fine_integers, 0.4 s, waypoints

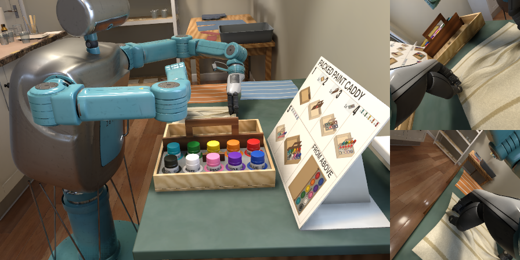R 354 214 14, 0 3 -100, -7 100 3, 0, tips 17 44 121, 21 61 125, 5 57 124. L 552 221 24, 0 -2 -100, -8 100 -2, 0, tips 18 -43 123, 23 -55 126, 4 -51 123. Base. Camera 653 -979 518, -19 89 -42, 98 17 -7
35356,21391,1428,1156,-31366,-451,0,1666,4422,12053,2075,6097,12467,490,5716,12442,55206,22085,2362,1202,-31381,244,0,1767,-4307,12314,2257,-5539,12578,426,-5102,12333,0,0,0

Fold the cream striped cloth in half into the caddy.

35390,21043,2351,1158,-31383,-283,0,1830,6121,11257,1975,4297,11867,490,4920,12129,55248,22018,3716,1205,-31379,244,0,1850,-6678,11152,1938,-3514,11647,441,-4687,12054,-5,-20,0
